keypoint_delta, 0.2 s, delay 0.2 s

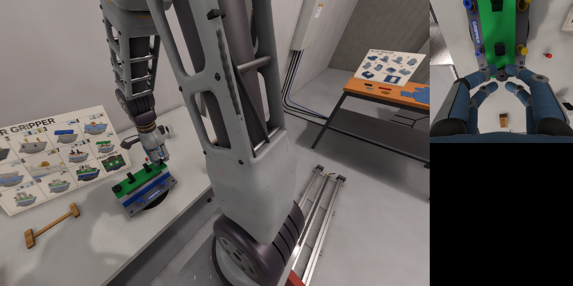R -221 432 394, 0 100 1, -70 -1 71, 13, tips 18 -14 147, 18 14 147, -18 14 147, -18 -15 147. Base. Camera 564, 0 66 75, 100 0 0

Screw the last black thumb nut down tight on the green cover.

R500500501509500527491500468t500499501i500500500m500501500r500500500 B500500500
